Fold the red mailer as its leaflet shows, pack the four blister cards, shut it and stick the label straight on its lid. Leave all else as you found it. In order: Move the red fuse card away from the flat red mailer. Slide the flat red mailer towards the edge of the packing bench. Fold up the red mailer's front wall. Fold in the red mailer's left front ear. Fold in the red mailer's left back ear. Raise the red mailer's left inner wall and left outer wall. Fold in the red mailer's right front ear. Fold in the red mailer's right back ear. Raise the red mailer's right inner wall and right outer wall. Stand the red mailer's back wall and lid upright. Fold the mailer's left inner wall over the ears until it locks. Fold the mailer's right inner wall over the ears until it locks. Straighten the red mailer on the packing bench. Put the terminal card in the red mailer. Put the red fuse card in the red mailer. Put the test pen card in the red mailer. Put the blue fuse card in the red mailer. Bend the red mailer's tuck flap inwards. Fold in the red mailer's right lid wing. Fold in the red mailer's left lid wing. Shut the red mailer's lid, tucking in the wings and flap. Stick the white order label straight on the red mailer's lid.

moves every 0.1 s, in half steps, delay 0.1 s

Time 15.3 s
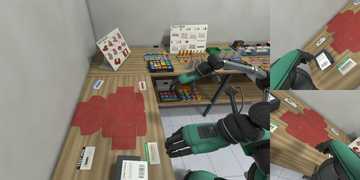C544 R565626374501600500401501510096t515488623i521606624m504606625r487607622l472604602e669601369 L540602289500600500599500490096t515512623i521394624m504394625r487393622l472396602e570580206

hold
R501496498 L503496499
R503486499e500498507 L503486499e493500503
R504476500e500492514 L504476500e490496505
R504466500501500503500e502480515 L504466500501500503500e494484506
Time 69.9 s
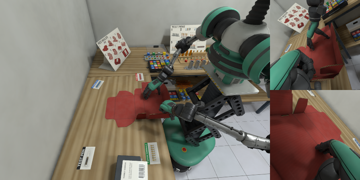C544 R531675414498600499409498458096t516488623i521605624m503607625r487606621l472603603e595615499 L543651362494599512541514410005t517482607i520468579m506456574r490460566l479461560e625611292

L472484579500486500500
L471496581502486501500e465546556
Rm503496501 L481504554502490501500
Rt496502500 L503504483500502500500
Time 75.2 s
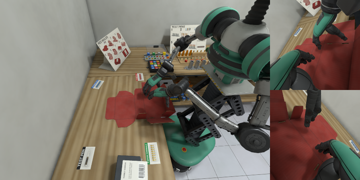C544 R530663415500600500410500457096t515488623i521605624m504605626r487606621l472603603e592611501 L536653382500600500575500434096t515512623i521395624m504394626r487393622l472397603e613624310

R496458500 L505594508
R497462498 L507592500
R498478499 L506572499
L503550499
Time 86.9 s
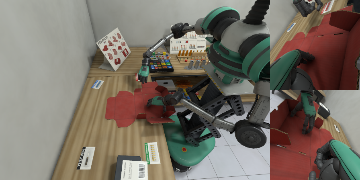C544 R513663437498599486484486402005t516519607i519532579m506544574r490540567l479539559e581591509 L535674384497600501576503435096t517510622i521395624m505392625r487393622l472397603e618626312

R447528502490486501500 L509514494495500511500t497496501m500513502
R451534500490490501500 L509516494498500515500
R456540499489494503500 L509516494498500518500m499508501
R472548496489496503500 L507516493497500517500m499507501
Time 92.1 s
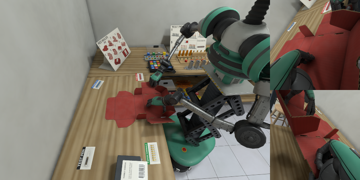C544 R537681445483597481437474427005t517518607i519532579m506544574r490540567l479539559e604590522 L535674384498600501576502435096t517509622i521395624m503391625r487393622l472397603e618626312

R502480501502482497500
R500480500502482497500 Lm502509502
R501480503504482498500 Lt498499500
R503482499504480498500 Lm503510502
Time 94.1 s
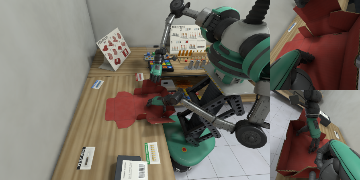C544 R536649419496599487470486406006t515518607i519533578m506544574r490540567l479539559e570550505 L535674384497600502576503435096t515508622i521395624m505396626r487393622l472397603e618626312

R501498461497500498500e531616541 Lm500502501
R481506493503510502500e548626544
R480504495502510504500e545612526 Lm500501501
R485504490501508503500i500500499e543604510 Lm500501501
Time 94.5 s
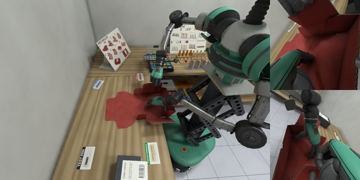C544 R536649413496599487468486406006t516518607i519533579m506544574r490540567l479539559e577574512 L535674384497600501576503435096t514508622i521395624m504396625r487393622l472397603e618626312

R488504485499506502500e536590499
R489504484499506502500i500499498e530578490 Lt500499500
R491504506e533552500 Lm500500501
R502502553500494500500e544502527
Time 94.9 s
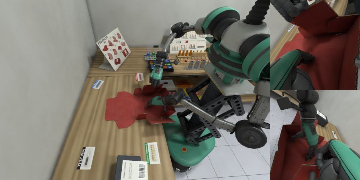C544 R535649411495599487465486407005t516518607i519532577m506544574r490540567l479539559e585591512 L535674384497600501576503435096t515508622i521395624m505395625r487393622l472397603e618626312

R511506592500484500500i500499501 Lt500500501
R517520602498480499500i501500504
R510520593499488497500 Lm499499502
R499510582504504498500i500501501 Lt501500500m499499501
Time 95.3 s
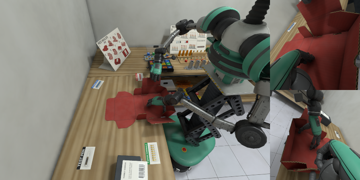C544 R537652432496599487474486404005t516518607i520532579m506544574r490540567l479539559e596583521 L535674384497600501576503435096t514508623i521395624m504396625r487393622l472397603e618626312

R494502560506512499500 Lm500498501
R495500527
R497500505501502498500 Lm500498501
Lm499497501
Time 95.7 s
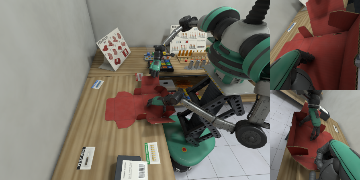C544 R537652440496599489469489406005t516518607i520532579m506544574r490540567l479539559e600580523 L535674384497600501576503435096t515508623i521395624m504395626r487393622l472397603e618626312

Lt502500500
Lm499497500
R497502501e506512499 Lm499496500
Re511524497
Re514528497
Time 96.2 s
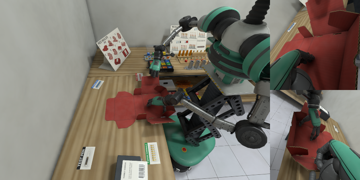C544 R537652440496599489469489406005t516518607i520532579m506544574r490540567l479539559e601582523 L536674384497600501576503435096t515508623i521395624m504395625r487393622l472397603e618626312

Re515530495
Re518532494 Lm499496500
Re519534493 Lt502501500
R494500501500502500500e521538489 Lt503501500m499495500
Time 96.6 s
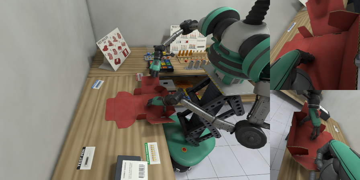C544 R537652439496599489469489405005t516518607i520532579m506544574r490540567l479539559e604589522 L536674384497600501576503435096t515507623i521395624m504395625r487393622l472397603e618626312

Re521542485
R497502501e523546482
Re524552477
Re525558471
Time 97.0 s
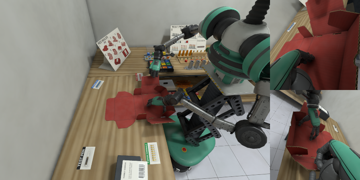C544 R537652440496599489469488406005t516518607i520532579m506544574r490540567l479539559e610599518 L536674384498600501575503434096t515507623i521395624m504395625r487393622l472397603e618626312

Re527562465
R497500501e526562458 Lt503501500m498494500
Re526562450
R497502501e524562442
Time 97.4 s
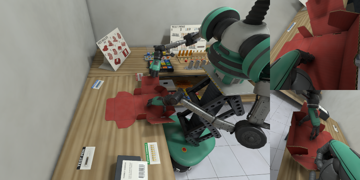C544 R537652439496599489469488406005t516518607i520532579m506544574r490540567l479539559e616613509 L536674384498600501575503434096t515507623i521395624m504394625r487393622l472397603e618626312

Re521560436
R497502501e517556431 Lt504501500
Re513552426
Re510546419
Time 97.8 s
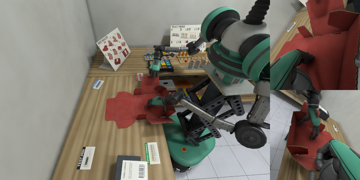C544 R537652440496599489469488406005t516518607i520532579m506544574r490540567l479539559e620625494 L536674384498600501575502434096t515508622i521395624m504392625r487393622l472397603e618626312

R497500501501502498500e507540420 Lm499497501
R492490505504514498500e505524447
R489476507507528497500e503510476 Lm500498501
R489458491507534497500
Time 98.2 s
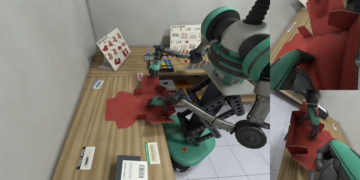C544 R536650440496599490462490408005t516518607i520532579m506544574r490540567l479539559e622631482 L535674384497600501575503434096t516508622i521395624m504392625r487393622l472397603e618626312

R491450473506534499500 Lt503501500
R493464477503524499500
Lm499498500
R497500498 Lm499499500
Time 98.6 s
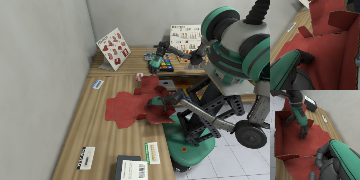C544 R535642437495600494444493417005t516518607i520532579m506544574r490540567l479539559e621632479 L535674384497600501575503434096t516508622i521395624m504392626r487393622l472397603e618626312

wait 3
Lm499499501
R498502499 Lm499500501
hold
hold
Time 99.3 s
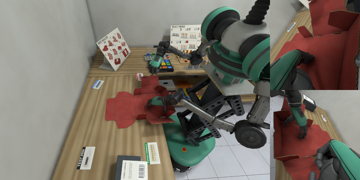C544 R535642437495600494444493417005t516518607i520532579m506544574r490540567l479539559e621632479 L535674384498600501575502434096t516508622i521395624m504393625r487393622l472397603e618626312

Lm500500501
hold
Lm500501501
hold
hold
hold
hold
Lm499502501
hold
hold
hold
hold
Lm500502502
hold
hold
hold
Lm499503501
hold
hold
hold
hold
Lm500503502
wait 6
Lm499504501
hold
hold
hold
hold
Lm500504502
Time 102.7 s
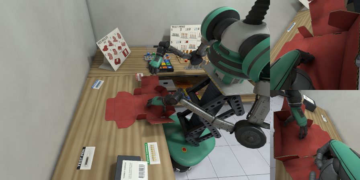C544 R535642437495600494444493417005t516518607i520532579m506544574r490540567l479539559e621632479 L535674384497600501575503434096t516509622i521395624m504393625r487393622l472397603e618626312

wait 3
Rt501499502i500501508m500499502
Rt501493511i501513533m499502518r500498508l500500502
Rt501482516i502544546m498521540r499506533l502497519
Rt501473513i501564535m498545545r496538553l498517544
Rt501477506i500558512m499554532r498563544l493552544
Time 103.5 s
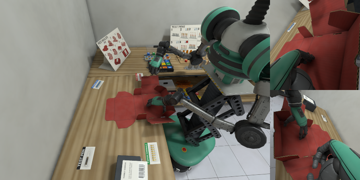C544 R535642437495600494444493417034t517507621i521558621m505553605r489540589l480536571e621632479 L535674384497600501575503434096t516509622i521395624m504393625r487393622l472397603e618626312

Rt498487500i499533498m500543511r499552522l490563523
Ri500513497m500523501r500527503l494547500
Rt498498500r500514498l500519494
Rt499499500l502506497
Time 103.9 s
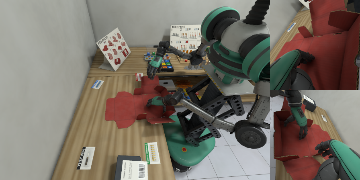C544 R535642437495600494444493417096t516489623i521605624m504604625r488598623l470600605e621632479 L535674384497600501575503434096t516509622i521395624m504393625r487393622l472397603e618626312

R495500497501498498500t499508501i500493501m500497500r500501499l501501500 L505518496497500493500m500505501
R472500485502484501500t500515501i500487501m500491500r500491500l500496502 L503500495497508493500
R447502472503472502500t500516501i500485501m500488500r500489500l500493503 L499482497496518495500
R436502467505466503500t500513500i500488500m500488500r500489500l500491504 L493478500498528496500t499502501
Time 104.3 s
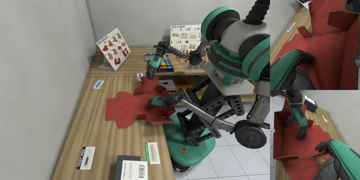C544 R531642434495600495451493413084t515499624i521595625m504600625r487599622l472598606e612631479 L536673384499600500573501431096t518509622i521395624m504396626r487393622l472397603e616625311

R437502465504466505500t500513500i500488500m500488500r500489500l500491503 L489484503499532497500t497503501m500498500
R441500466502466504500t500511500i500489500m500488500r500489500l500488501 L491494504501532498500t497503500m500496499
R441500466502466504500t500506500i500495500m500488500r500489500 L491496504500532500500
R440500465504466505500t500504500i500496500m500495500r500496500 L492498502500534500500
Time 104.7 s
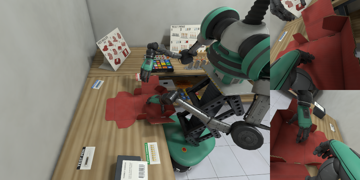C544 R517643427494600497475496403054t515513624i521580625m504584625r487585622l473582610e594626476 L534670384500600500554500416096t516512623i521395624m504395626r487393622l472397603e608622309

R440502465504466505500t500502500m500495500r500495500 L492500502501534498500
R440506465504466505500t500508500i500494500m500499500e429464463 L491502504501532498500
R443516467504468505500t500501500i500499500m500498500r500498500 L491502504500532500500
R459546475502476504500t500499500r500499500 L491500504500532500500
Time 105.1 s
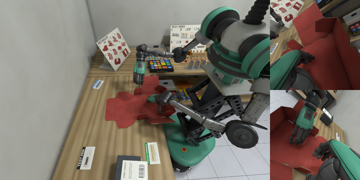C544 R504644419492600499501499400044t515518624i521576625m504579625r488579622l473581609e577618469 L532671385500600500531500405096t515512623i521395624m504394625r487393622l472397603e601620310

R478572486501486503500 L491502504500530500500
R492570495 L495514504500520500500
R498550499e502500508 L501524503
R502534501500500500500e502498513 L501524498
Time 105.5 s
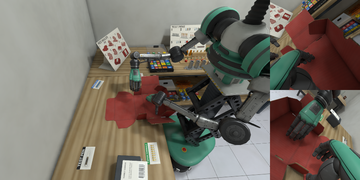C544 R499657417491600499511500401047t515516624i521577625m504578625r488578622l473581609e575616467 L530673386500600500514500401096t515512623i521395624m504394625r487393622l472397603e597619313

R502526501 L501522498
R500522500 L504524498
R499518502 L502526497
L501526498m499499502
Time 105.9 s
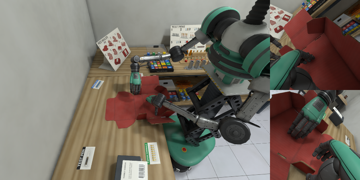C544 R499663417491600499511500401047t515516624i521577625m504578625r488578622l473581609e576617467 L530674386498600503514503401096t515513623i521395624m504394624r487393622l472397603e598619313

R497504501
Lt500498501
Lm498497502
hold
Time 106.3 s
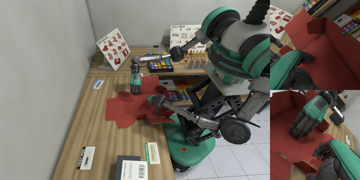C544 R500663417491600499511500401047t515516624i521577625m504578625r488578622l473581609e576617467 L530674386498600503514503401096t515514622i521395624m505395624r487393622l472397603e598620313

Lt500497501
Lm498497502
R496500502 Lt500496501m498496502
hold
Lm497496502
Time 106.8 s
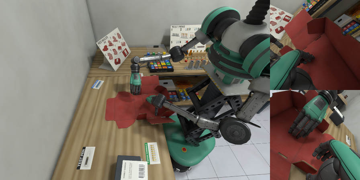C544 R500663417491600499511500401047t515516624i521577625m504578625r488578622l473581609e576617467 L530674386498600503514504401096t515513623i521395624m505395625r487393622l472397603e598620313

R494502501 Lt500496501
hold
Rt500502500i500498500m500498500r500497500l500497500 Lm497496501
R496502502t500505500i500495500m500495500r500495500l500494500
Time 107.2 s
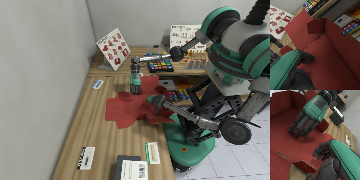C544 R499663417491600499510500401047t515516624i521577625m504578625r488578622l473581609e576617467 L530674386498600504513504401096t515513622i521395624m505394626r487393622l472397603e598620313

Ri500495500m500495500r500494500l500494500 Lt499495502m496495501
R497502505t500504500i500495500m500495500r500494500l500494500
Rt500504500i500495500m500495500r500494500l500494500
R495504504t500504500i500495500m500495500r500494500l500495500 Lm496495500
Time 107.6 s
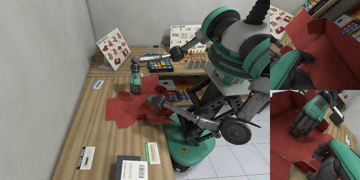C544 R500663417491600499510500401036t515521624i521571625m504572625r488571622l473573609e576617468 L530674386498600504513504401096t515513623i521395624m504394626r487393622l472397603e598620313

R495504504t500504500i500495500m500495500r500494500l500495500
R495502504t500504500i500495500m500495500r500494500l500495500 Lm496494500
Rt500504500i500495500m500495500r500494500l500495500
R495502504t500504500i500495500m500495500r500494500l500495500
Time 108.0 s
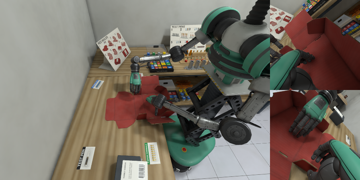C544 R499663418491600499510500401025t515526624i521565625m504566625r488564622l472566609e576616468 L530674386498600503513504401096t515512623i521395624m504394626r487393622l472397603e598619313

Rt500505500i500495500m500495500r500494500l500495500 Lt500496501m496494500
Rt500505500i500495500m500495500r500494499l500496500
Rt500505500i500494500m500495500r500494499l500495500
Rt500505500i500494500m500495500r500494500l500495500
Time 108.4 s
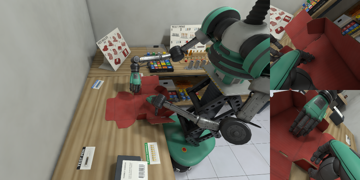C544 R499663418491600499510500401014t515531624i521559626m504560625r488556622l472561609e576616468 L530674386498600503513504401096t515512623i521395624m504394625r487393622l472397603e598619313

Rt500505500i500494500m500495500l500495500 Lm496494500
Rt500505500i500494500m500495500l500495500
Rt500505500m500495500
Rt500505500
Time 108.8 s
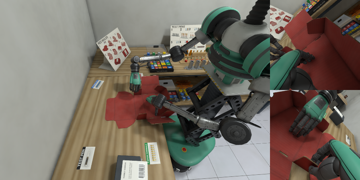C544 R499663418491600499510500401002t515536625i521553626m504553626r488551622l472554609e576616468 L530674386498600503513504401096t515512623i521395624m504394625r487393622l472397603e598619313

Rt500504498i500496498m500499499r500496500l500495500
Rt501509496i500494497m500499498 Lt501496501
R496504502t501514495i499492497m500497498 Lm496494499
Rl501499500 Lt501495501
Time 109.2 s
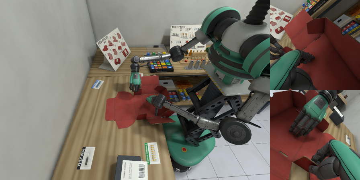C544 R499663418491600499510500401000t515538624i521551625m504552625r487548622l472549609e576616468 L530674386498600503513503401096t515513623i521395624m504393625r487393622l472397603e598620313

Rt501512496 Lm497496500
R499500502i499491496 Lt501493502m498498501
R509496501503502507500 Lm498499502
R522488499507502516500 Lt501492502m499500502
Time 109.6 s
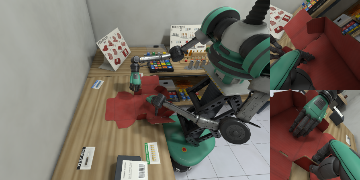C544 R500663418490600500510501401000t515538624i521552626m504552625r488547622l473549609e577618469 L530674386498600502513503401096t515513622i521395624m503390624r487393622l472397603e598619313

R532486498507504519500 Lt500493502m499501502
R536488499507506519500 Lt500494501m499502502
R536492499506506518500 Lt500495501
R539494498506508518500 Lm499503502
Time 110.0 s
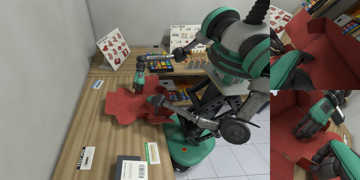C544 R506660418476597505506507400000t514538624i520552625m504552625r488547622l473549609e588623475 L530674386498600503513503401096t516513622i521395624m504390624r487393622l472397603e598619313

R539500498503510518500 Lm498504502
R539504498501512517500 Lt499495501m498505503
R540510499501512517500t504512496i500492497r500498499 Lm498506503
R540516499498512518500
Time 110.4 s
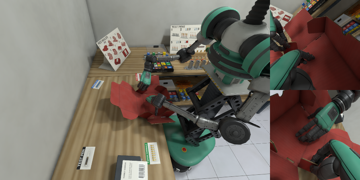C544 R513659418462592509497509400000t514538624i520551625m504552625r487548622l473549609e600627481 L530674386498600503513503401096t516512622i521395624m504390625r487393622l472397603e598619313

R538524500495514516500 Lm498507503
R536530503493514515500 Lm498508502
R528532504493512512500 Lm498509502
R523534505494510510500 Lm499509502
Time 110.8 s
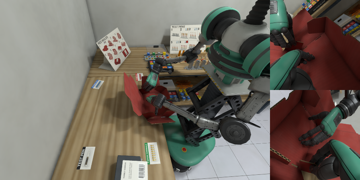C544 R521662417449586509488503401000t514537624i521550625m504552625r487549622l473549609e615630483 L530674386498600503513503401096t515512622i521395624m503390625r487393622l472397603e598619313

R516532505494508506500t504514495i499495498m500499499 Lm499510503
R508528505496506502500 Lm499511503
R501518506497504501500r502492497 Lm500511503
L502526497m500512503
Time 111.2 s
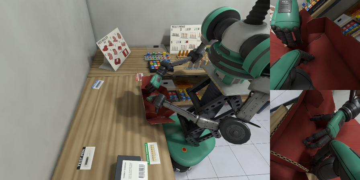C544 R524665417444582508484498401000t514537624i521550625m504552624r486551623l473549609e622630484 L530674386498600503513503401096t515512622i521395624m503390625r487393622l472397603e598620313

Rr502492496
Lm500513503
hold
Lm500514503
Lm500515503
hold
Rt505514495m500500501r503492496 Lm500516503
hold
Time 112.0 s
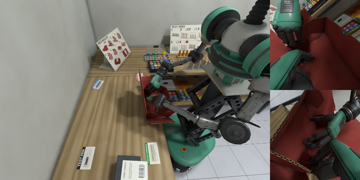C544 R524665417444582508484498401000t514537624i520550625m504552624r486551623l473549609e622630484 L530674386498600503514503401096t515512622i521395624m504391625r487393622l472397603e598620313

Lm500517503
hold
Lm500517503
Lm501518503
Ri500496499m500499499r501493496 L503526495
hold
Lm500519503
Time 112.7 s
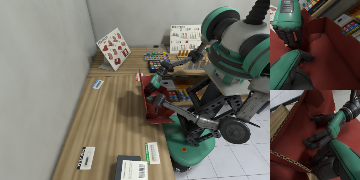C544 R524665417444582508483498401000t515537624i521551625m504552625r487551622l473549609e622630484 L530674386498600503514503401096t515512623i521395624m504392625r487393622l472397603e598620313

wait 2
Lm501519503
hold
Lm501520503
Rt505513496r501493497
Rt506518494i499492497m500497499r502493496 Lm500520502
Rt507532485i498484493m501493497r502491495
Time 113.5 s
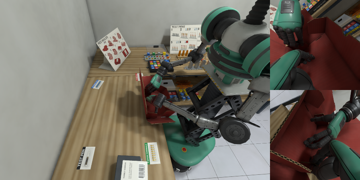C544 R524665417444583508483498401000t515538624i521550626m504552625r487552622l473549609e622630484 L530674387498600503514503401096t515512623i521395624m504393625r487393622l472397603e598620313

R495508504t509542474i498477488m501490494r502489494
R497504501t508542474i497477487m501490494r501490495 Lm501520502
R498500499t508543473i495476487m501489494 Lm501520502
R503504499t509542474
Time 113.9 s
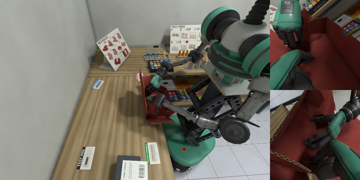C544 R524665417444583508483498401000t515539624i521551626m504552625r487552621l473549609e621630483 L530674387498600503514503401096t515512623i521395624m504393625r487393622l472397603e598620313

R507510500r503489494
R506510501
hold
Ri497474486r500492495 Lm499515503
